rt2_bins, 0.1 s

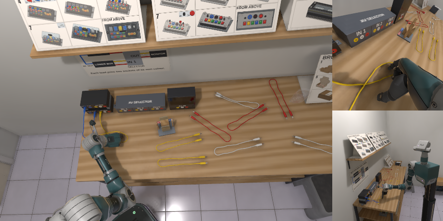R 421 -372 24, 30 8 -95, -42 -89 -20, 54, tips 15 0 125, 16 94 126, 6 43 75, -10 40 66, -21 39 60. Base. Camera -166 -430 1276, 37 -21 -91, -66 -75 -10

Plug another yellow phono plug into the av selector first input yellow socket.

0 121 131 127 128 128 128 111 128 128 128 128 128 128 128 128 128 128 128 128 128 128 128 128 128 128
